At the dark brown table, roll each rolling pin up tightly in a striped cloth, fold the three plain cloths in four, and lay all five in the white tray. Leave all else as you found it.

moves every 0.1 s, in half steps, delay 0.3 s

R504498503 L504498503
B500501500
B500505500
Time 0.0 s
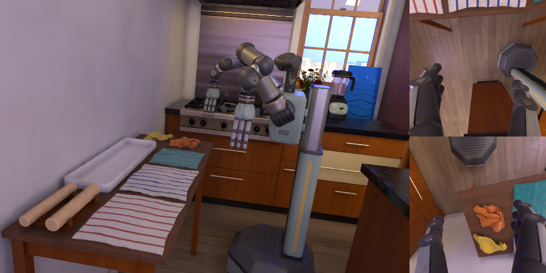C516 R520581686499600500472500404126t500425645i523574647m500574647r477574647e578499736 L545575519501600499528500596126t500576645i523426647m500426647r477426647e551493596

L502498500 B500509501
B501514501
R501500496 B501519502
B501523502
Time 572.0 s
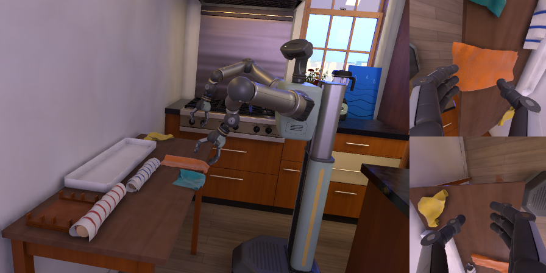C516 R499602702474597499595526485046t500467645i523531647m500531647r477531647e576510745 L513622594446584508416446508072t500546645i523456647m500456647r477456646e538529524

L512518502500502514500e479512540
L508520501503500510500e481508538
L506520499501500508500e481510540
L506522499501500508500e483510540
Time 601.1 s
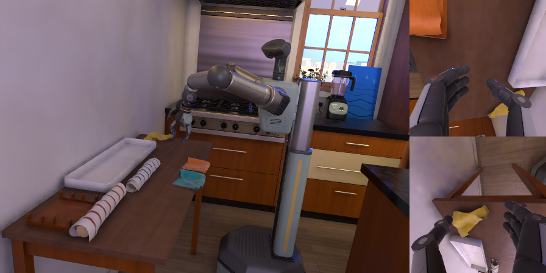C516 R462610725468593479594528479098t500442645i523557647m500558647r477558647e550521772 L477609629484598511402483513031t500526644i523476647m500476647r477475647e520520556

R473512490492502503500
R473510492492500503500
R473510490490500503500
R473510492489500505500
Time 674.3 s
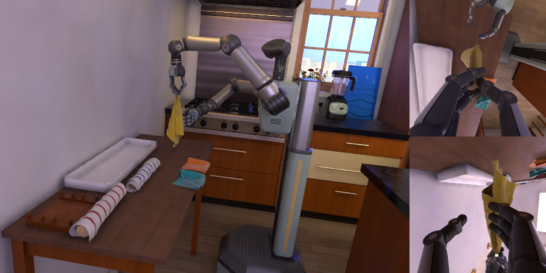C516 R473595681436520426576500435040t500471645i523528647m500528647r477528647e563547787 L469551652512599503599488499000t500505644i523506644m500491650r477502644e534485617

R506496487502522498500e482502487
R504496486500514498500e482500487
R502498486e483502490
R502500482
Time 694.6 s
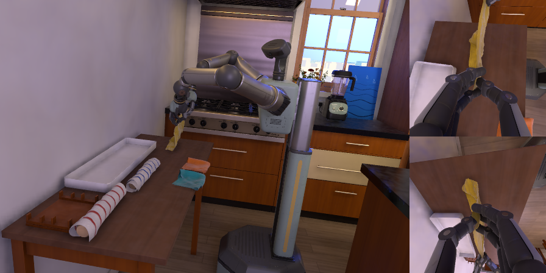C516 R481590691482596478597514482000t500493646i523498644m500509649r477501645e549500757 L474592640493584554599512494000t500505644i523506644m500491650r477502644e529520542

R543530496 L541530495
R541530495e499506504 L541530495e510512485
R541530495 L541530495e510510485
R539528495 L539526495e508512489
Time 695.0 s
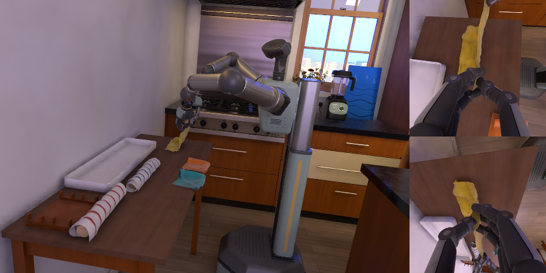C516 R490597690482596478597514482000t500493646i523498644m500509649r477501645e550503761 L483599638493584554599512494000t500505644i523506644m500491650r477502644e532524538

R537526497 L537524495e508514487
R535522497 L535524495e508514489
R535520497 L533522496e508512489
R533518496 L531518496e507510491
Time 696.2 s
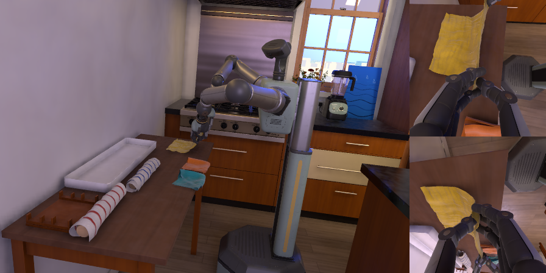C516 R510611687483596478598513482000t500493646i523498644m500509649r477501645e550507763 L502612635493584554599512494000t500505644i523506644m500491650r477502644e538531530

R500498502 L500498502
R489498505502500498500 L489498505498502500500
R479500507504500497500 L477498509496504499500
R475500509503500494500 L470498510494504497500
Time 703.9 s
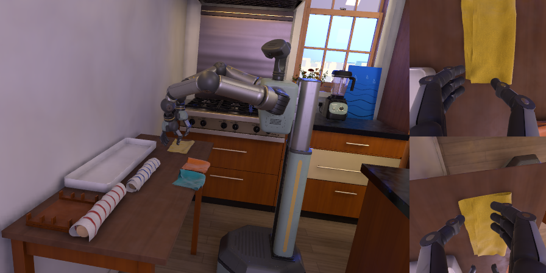C516 R474621697508599492598491481048t500466645i523532647m500532647r477532647e530519737 L466622647512595529597494478048t500534645i523468647m500468646r477468647e510527576

R504484503500500502500 L504484501496500501500
R505482505 L504482501496498501500
R505480505500500502500 L504480501496498503500
R505480505 L506480499496500503500
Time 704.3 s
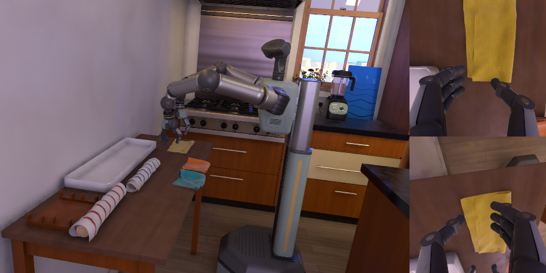C516 R473618697507599492598491481048t500466645i523532647m500532647r477532647e531517737 L465620646512596527597494478048t500534645i523468647m500468646r477468647e510525577

R506484503 L504484499496500501500
hold
L502496500
R502498500
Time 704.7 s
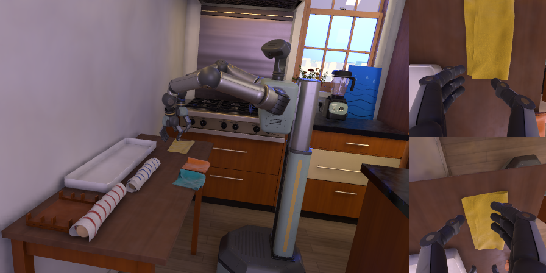C516 R474614698506599492598492481048t500466645i523532647m500532647r477532647e532515739 L465616646510597524598495479048t500534645i523468647m500468646r477468647e511522578

hold
hold
R503510492504498503500t500498500i500502500m500502500r500502500 L504498497499512504500t500501500i500498500m500499500r500498500
R504520486508496501500t500495500i500505500m500506500r500505500 L507496495499524508500t500505500i500495500m500495500r500495500e503484508
R504524484508494501500t500494500i500506500m500506500r500506500 L507494495499530508500t500508500i500491500m500492500r500492500
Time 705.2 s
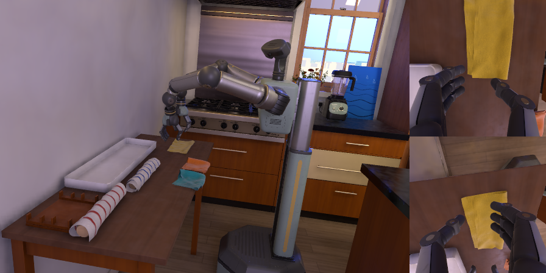C516 R474614698506599492598492482048t500466645i523532647m500532647r477532647e532515739 L465616646510597523598495479048t500534645i523468647m500468646r477468647e511522578

R502524484506494501500 L509494495499530508500t500511500i500489500m500489500r500489500
R504524488504496501500 L509496495499528508500t500512500i500488500m500488500r500488500
R503522492504498501500 L507496495499528508500t500513500i500488500m500488500r500488500
R503522494e489526490 L506494497499528508500t500513500i500488500m500488500r500488500
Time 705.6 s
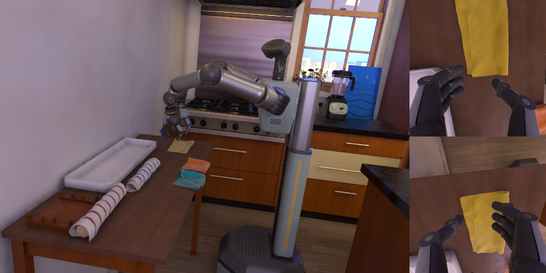C516 R474619695506600497599494484057t500462645i523536647m500536647r477536647e530517734 L466615645509597521593500462058t500539645i523463647m500463646r477463647e512518579

R503522496e490528497 L506494497497528508500t500513500i500488500m500488500r500488500
R502520498e492524497 L509496495497528508500
R502518498 L508496497499528508500
R503516496 L507494495499528508500
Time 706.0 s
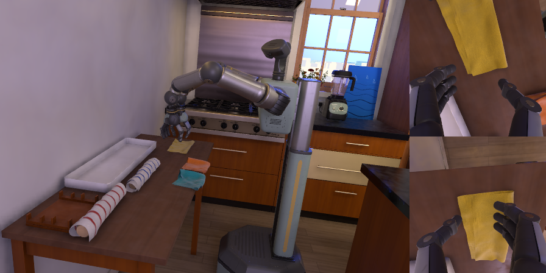C516 R474624693506600499599494486059t500461645i523538647m500538647r477538646e528521732 L467614644507598519582505444086t500552645i523448647m500448647r477448647e513516579

R502516498 L507494493499530508500
R502514500 L507494495499530510500e499506496
R502512500 L506494497499528510500
R502510500 L509496495499528508500
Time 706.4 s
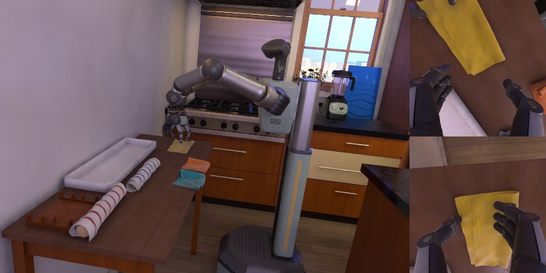C516 R474628693506600499599494486060t500460645i523538647m500538647r477538646e527524732 L468614643506598516568508427099t500559646i523442647m500442647r477442647e514513579

R502506500 L507494495499526508500
R504506501 L504496497499516504500
hold
hold
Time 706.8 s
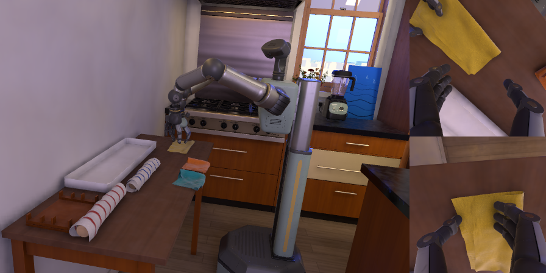C516 R474631693506600499599494486059t500461645i523538647m500538647r477538646e527526731 L469613642502599515549512414100t500560645i523442647m500442647r477442647e515512577

Rt500499501 L502500502
hold
Rt500498501
Rt500503501i500496500m500496500r500497500
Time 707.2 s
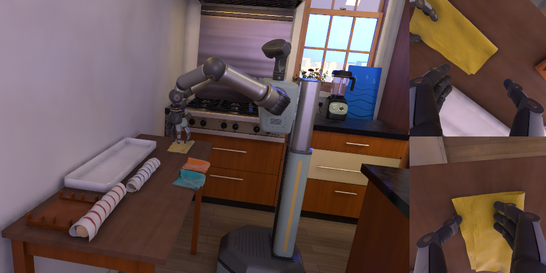C516 R474631693505600499599495485059t500461644i523538647m500538647r477538646e527526732 L470613641502599515545512411100t500560645i523442647m500442647r477442647e515512577

R500504502t500505500i500493500m500495500r500493500
R498504502i500495500m500495500r500490500
R498504502499500496500t500505500i500495500m500495500r500495500
R498504502t500505500i500495500m500495500r500495500
R498504502501500496500i500495500m500495500
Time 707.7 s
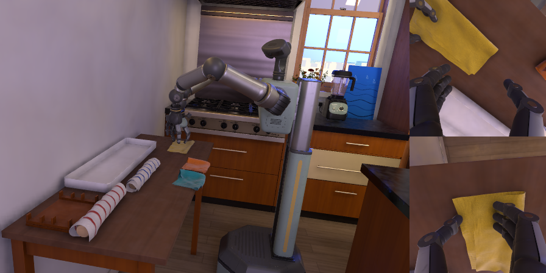C516 R473631693505600499599495486053t500464645i523534647m500534647r477534647e526526731 L470613641502599515545512412100t500560645i523442647m500442647r477442647e515512577

R500504502t500501500i500499500m500499500r500499500
R500504502499500496500t500504499i500497499m500497499r500497499
Rt500508499i500495499m500495499r500495499
Rt500510498i500494499m500494499r500494499
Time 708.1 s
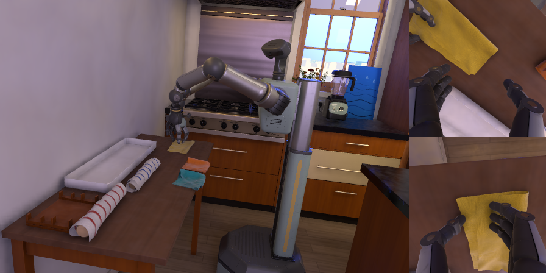C516 R471631693506600499599494485043t500469644i523529647m500529647r477528647e526527729 L470613641502599515545512412100t500560645i523442647m500442647r477442647e515512577

R504504501m500495499r500495499
Rt500497502i500502501m500502501r500503501
Rt500493503
Rt500491503
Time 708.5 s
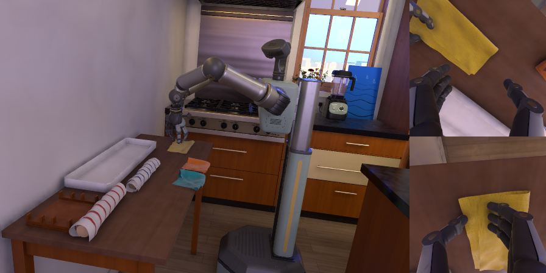C516 R471631693507600499599493485032t500475643i523524646m500525646r477524646e526527729 L469613641502599515545512412100t500560645i523442647m500442647r477442647e515512577

Rt500491503i500502500
Rt500491503m500501500
R502506502502498502500t500490502
R504506503505498509500t500490502
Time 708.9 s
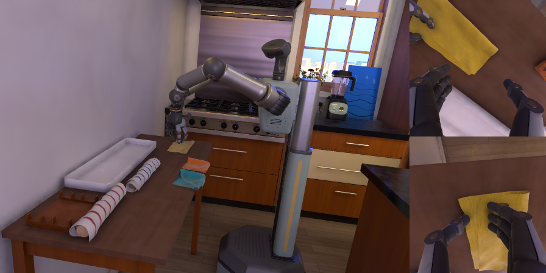C516 R471631693507600499599493485034t500475644i523526647m500527647r477527647e526527729 L470613641502599515545512412100t500560645i523442647m500442647r477442647e515512577

R504508501505500509500t500489502
Rt500490502
hold
R502506502
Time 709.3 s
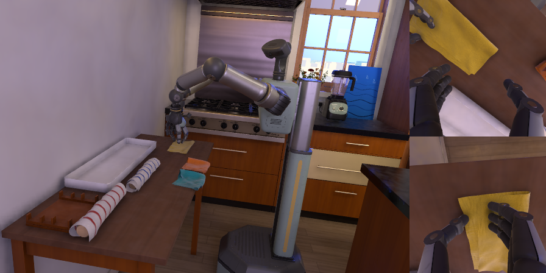C516 R471631693503600501599497486037t500473645i523527647m500527647r477527647e526526730 L470613641502599515545512412100t500560645i523442647m500442647r477442647e515512577

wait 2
R498506502t500499501i500498500m500497500r500498500
R496506503t500504500i500495500m500494500r500495500
R494506503t500505500
R494506503t500505500i500495500m500495500r500495500
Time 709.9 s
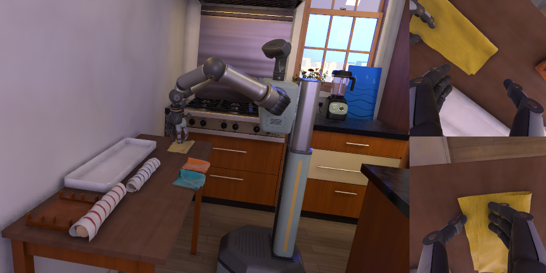C516 R471631693502600501599498486040t500470645i523527647m500527647r477527647e526526730 L470613641502599515545512412100t500560645i523442647m500442647r477442647e515512577

R496506503500500498500t500502500i500499500m500498500r500499500
R496506503t500505499i500497499m500496499r500496499
R496504503t500509497i500494498m500494498r500494498
R496504503t500509497m500493498
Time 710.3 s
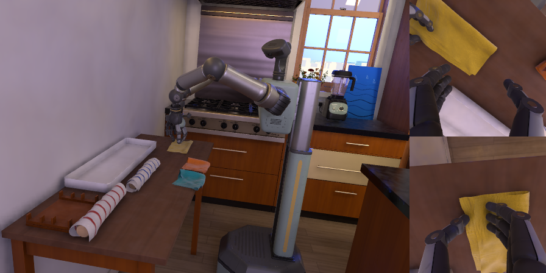C516 R469631693502600501599498486028t500477645i523522647m500522647r477523646e526527729 L470613641502599515545512412100t500560645i523442647m500442647r477442647e515512577

R498504502i500495499r500495499
Rt500504499m500497500r500497500
Rt500500501i500499501m500499501r500499501
Rt500498502
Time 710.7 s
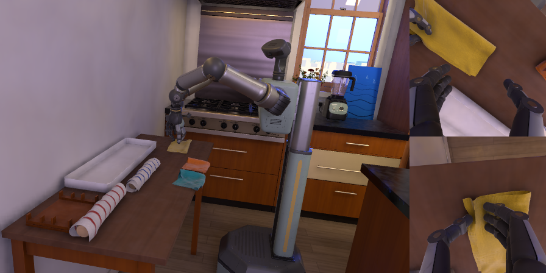C516 R468631693503600501599497486015t500484642i523517645m500517645r477518645e525527727 L469613641502599515545512412100t500560645i523442647m500442647r477442647e515512577

Rt500496502i500501501m500501501r500501501
R500502502t500487504i500511503m500511503r500511503
R498502502t500469504i500530503m500530503r500530503
R496504501t500460503i500535503m500543501r500539502
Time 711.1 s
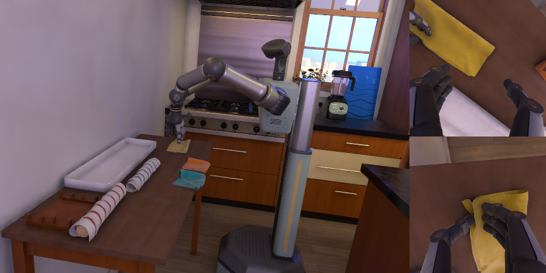C516 R468631693503600501599497486013t500485643i523516645m500515646r477517645e525527727 L470613641502599515545512412100t500560645i523442647m500442647r477442647e515512577

R498506502t500461500i500539499m500539499r500538499
R497508504t500462496i500531495m500528496r500529496
R496508503t500465493i500514497m500510498r500511498
R498504502497500492500t500472492i500503499m500502499r500502499
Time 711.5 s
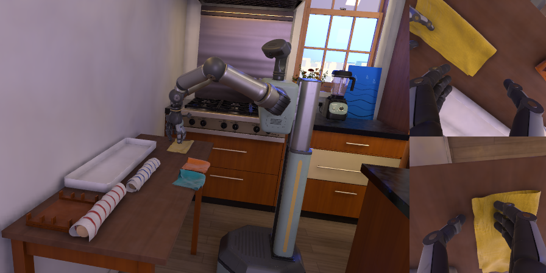C516 R467630693502600501599498486077t500458647i523549649m500552649r477552649e525527727 L470613641502599515545512412100t500560645i523442647m500442647r477442647e515512577

R502498500494500485500t500481493i500497500
R506494501496500485500t500490496m500498500r500498500
R508494501498500486500t500497498i500498500
R508494499498500488500t500502501
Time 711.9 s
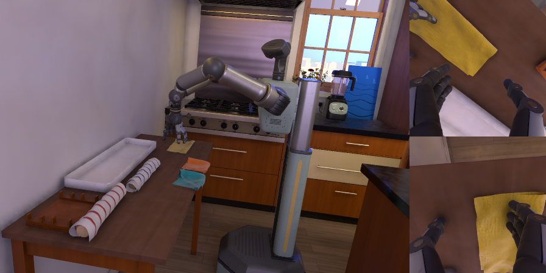C516 R466631694508600499599492486121t500424640i523563646m500562646r477562646e524529724 L469613641502599515545512412100t500560645i523442647m500442647r477442647e515512577

R508496499499500492500t500507503
R510498499499500494500t500511505
R510498499499500494500t500514506
R512500502499500492500t500516506
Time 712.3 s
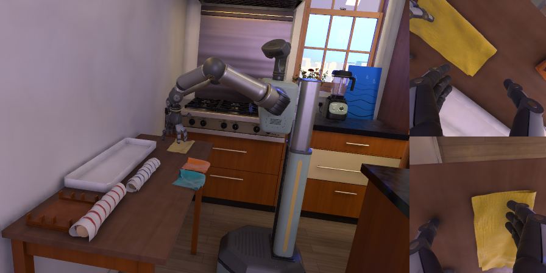C516 R467630693515599498598484486123t500420639i523561646m500561646r477562646e524531719 L469613641502599515545512412100t500560645i523442647m500442647r477442647e515512577

R514502502499500492500t500517505
R514504502t500517505
R516506500t500517504
R518506500500500498500t500516504
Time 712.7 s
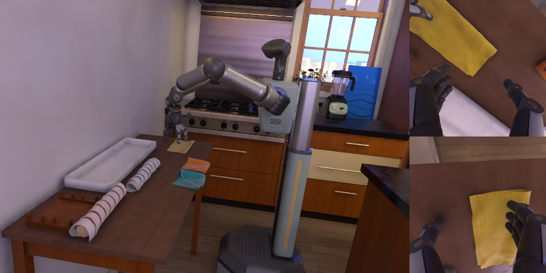C516 R467629693518598497597482486116t500428642i523561646m500561646r477562646e524531718 L470613641502599515545512412100t500560645i523442647m500442647r477442647e515512577

R518508500t500514503
R518506502t500512502
R518506502501500496500
R516508502500500498500t500507501
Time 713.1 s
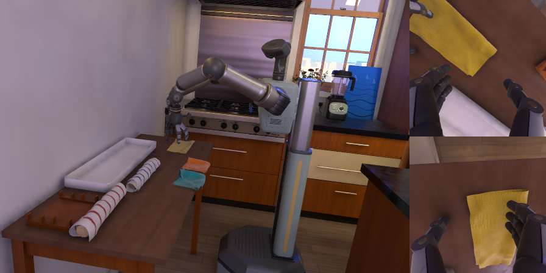C516 R469629693516599498598483486105t500439646i523561646m500561646r477562646e524529720 L470613641502599515545512412100t500560645i523442647m500442647r477442647e515512577

R516506500t500505500
R516506500t500503500
R514506502500500498500t500502500
R514506502t500500501
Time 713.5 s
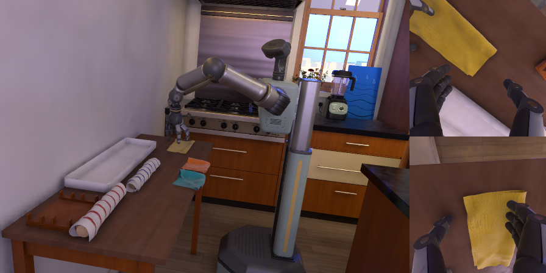C516 R470629693516599498598484486101t500443646i523561646m500561646r477562646e525528723 L470613641502599515545512412100t500560645i523442647m500442647r477442647e515512577

R514504500
R514504500t500500501
R512504502498500498500t500501500
R510504501t500502500
